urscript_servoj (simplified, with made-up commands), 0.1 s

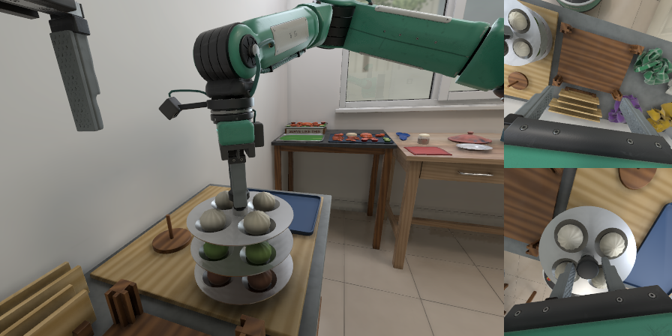R joints 113 19 -113 96 -69 74 44, 576 -36 1005, 0 0 -100, 43 -90 0, 44. L joints 113 36 -97 85 -72 99 -131, 639 205 1151, 0 0 -100, 0 100 0, 110. Torso joints 613. Base. Camera 449 302 1164, 27 -91 -31, -96 -27 -5
right: servoj([1.9654, 0.3340, -1.9733, 1.6705, -1.2125, 1.2865, 0.7657])
right: rq_move(153)
left: servoj([1.9712, 0.6267, -1.6864, 1.4804, -1.2612, 1.7193, -2.2823])
left: rq_move(0)
set_torso([0.613])
set_base([0.000, 0.000, 0.0000])

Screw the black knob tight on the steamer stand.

right: servoj([1.9272, 0.3498, -1.9232, 1.6719, -1.2496, 1.3206, 0.2981])
set_base([0.000, 0.000, 0.0001])
